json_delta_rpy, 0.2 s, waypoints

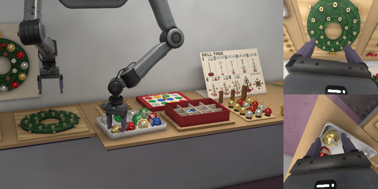R -98 -87 48, 0 0 -100, 57 82 0, 65. L 119 220 179, 0 0 -100, 0 100 0, 94. Base. Camera -1883 118 818, 93 -17 -32, -18 -98 0

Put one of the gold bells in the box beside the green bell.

{"right": {"position": {"x": 0.0, "y": 0.0, "z": 0.1}, "grip": 0.45}, "left": {"position": {"x": -0.1, "y": 0.0, "z": 0.0}}, "base": {"forward": 0.1, "left": 0.0, "turn_left": 0.0}}
